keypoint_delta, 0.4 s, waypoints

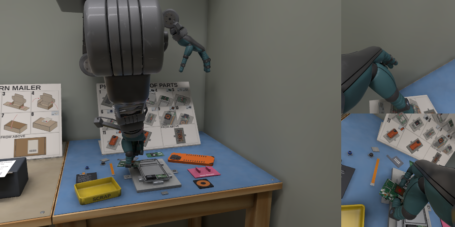R -121 324 788, -1 100 0, 2 0 100, 18, tips 17 24 107, 17 70 107, 7 45 63, -11 43 56. L 99 39 1106, 0 100 0, -95 0 -30, 96, tips 15 12 123, 21 -106 124, 4 -106 125, -13 -107 122. Base. Camera 368, 0 20 98, 100 -1 0

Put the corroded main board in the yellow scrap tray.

R442501417493501517508501484t501514495i502487494m500500500r500500500 L500500500500500500500500500
